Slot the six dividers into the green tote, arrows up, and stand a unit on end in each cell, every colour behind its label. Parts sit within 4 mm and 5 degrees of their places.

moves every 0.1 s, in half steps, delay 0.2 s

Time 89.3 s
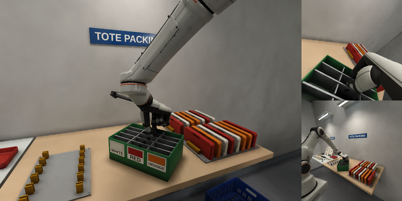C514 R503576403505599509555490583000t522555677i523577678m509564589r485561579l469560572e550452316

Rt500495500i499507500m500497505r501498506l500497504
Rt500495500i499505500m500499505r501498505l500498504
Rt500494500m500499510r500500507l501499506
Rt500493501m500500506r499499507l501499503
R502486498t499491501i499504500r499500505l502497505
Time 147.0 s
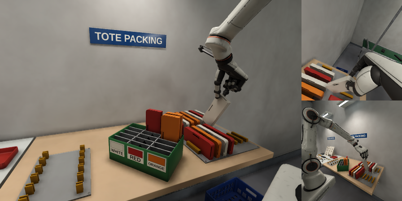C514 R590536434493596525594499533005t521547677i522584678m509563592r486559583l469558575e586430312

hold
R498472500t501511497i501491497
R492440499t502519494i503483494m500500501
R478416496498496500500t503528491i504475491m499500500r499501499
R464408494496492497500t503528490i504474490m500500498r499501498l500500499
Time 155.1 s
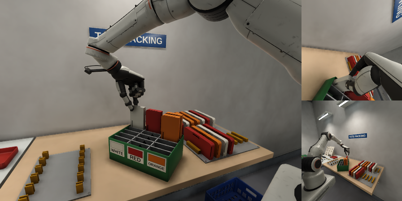C514 R480550420526596491548495587004t522549677i524584679m509564589r486561580l469560573e534462337

hold
hold
Rt501513496i501486495
Rt501500500i500499500
Rt500499500i500501500
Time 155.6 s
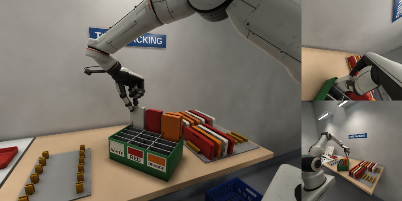C514 R480550420527596492548494587004t522549677i523584679m509564589r486561580l469560573e533462336

Rt500499500i500502500
Rt500499500i500502500
Rt500498500i500502500
Rt500496499i499504499m500497504r500499502l501498503
Ri499503499m500499505r500497509l500498504
Rt500499500i499501500m500499510r500499507l501497508
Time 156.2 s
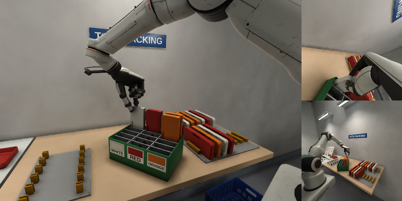C514 R480550420527596492548494587009t522545677i523588679m509564589r486561580l469560573e533462337

Rr500499504l500499505
Rm500500504r500500503l500500504
Rm499500503r500500503l501500502
Rm499500503r500500503l501500502
R502494500m500500503r500500503l501500502
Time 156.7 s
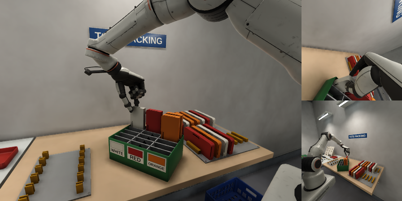C514 R480550420527596492548494587012t522543677i522590679m509562600r486558588l469557581e533462337

R502486498m500500503
R504474499m500500503r500499502l501499502
R504462499
R504452499r500499501
R517450497500502500500t499505500i500495500
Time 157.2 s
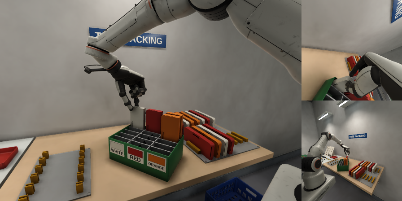C514 R480548420527596492548494587011t522543677i522590679m509562604r486558593l470556584e534462336

R536452494502506502500
R561458490501510504500t500503500i500495499
R584468486503514505500t501508498i501490497m500500497r500501497l500501498
R598478484503516505500t500501500i500500499m500500501r500500501l501500500
R603488481503518505500i500503501m500500501r500500501l500500501
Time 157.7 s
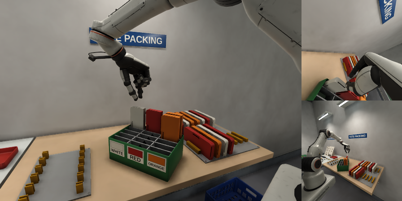C514 R487535419524597492552494585004t521547677i522585678m509562605r486557594l470555585e541454333

R603496481503520505500
R603500481504518503500
R602502483504518503500
R603502481504518503500
R605502481504518503500
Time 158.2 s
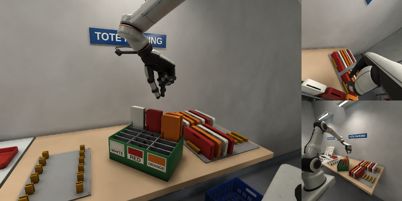C514 R514533414517598493565494575003t521549677i523584678m509562605r486557594l470556585e558440325

R605502481503518505500
R603506481505518505500
R603508481506520503500
R601510480504520503500
R601514480504518503500
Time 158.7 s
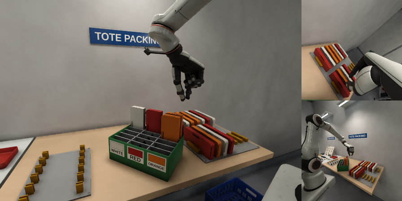C514 R542534409511599494578495563003t521549677i523584678m509562605r486557594l470556585e574432315

R598520482504518503500
R596526482504518503500
R594534483504516503500
R590542483504516503500
R584554484504516503500
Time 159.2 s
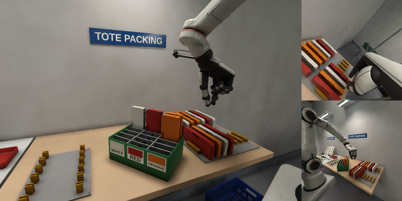C514 R569539404505600497588497548003t521549677i523584678m509562605r486557594l470556585e584429306

R573566486504512501500
R557578489504510501500
R542586493504508499500
R525580496502504498500
R511562498
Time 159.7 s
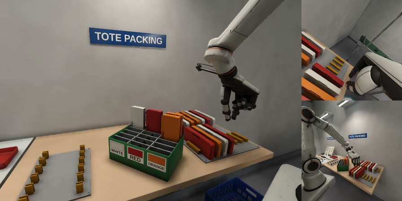C514 R589556400500600499593500537003t521549677i523584678m509562605r486557594l470556585e587429306

R502538498
R500516500
hold
R500498500500502500500
hold
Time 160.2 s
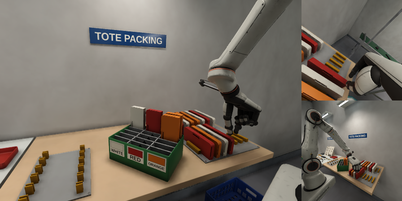C514 R593570400501600500594499535003t521549677i523584678m509562605r486557594l470556585e584431316

hold
hold
hold
R498500500
hold
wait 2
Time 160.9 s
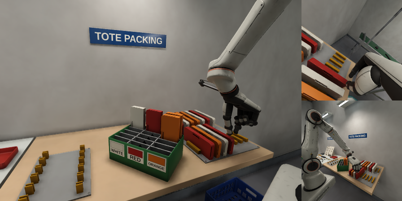C514 R593570400501600500594499534003t521549677i523584678m509562605r486557594l470556585e584431316

R500514500t500496500i499504500
R500528500
R502532500
R502528500502500500500
R500524498
R500520498
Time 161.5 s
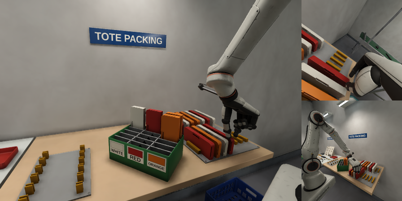C514 R593575400501600500594499534008t521545677i522588678m509562605r486557594l470556585e583432320

R500520500
R500518500
hold
Rt501499500
hold
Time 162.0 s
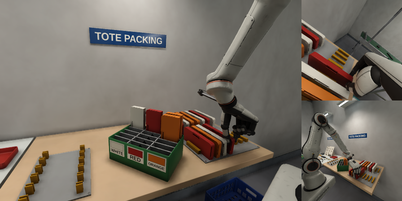C514 R593581400501600501594499534009t521545677i522588678m509562605r486557594l470556585e581434325

R500500498t500505500i500495500
hold
Ri501494500
Rt500502499i501496499l501500499
Rt500506498i501493497m500500496r500500496l501500496
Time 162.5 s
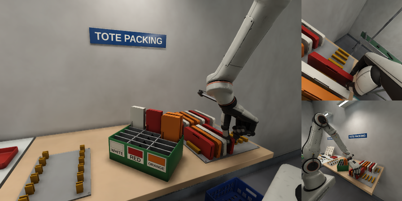C514 R592581400501600501594499534006t522547677i522586679m509562605r486557594l470556585e581434326

hold
Rt500508498i501492498m500500495r500500496l501500496
Rm500500495r500500496l501501496
R502484500502500500500
R502456498506500501500m500500496r500501496l500501497
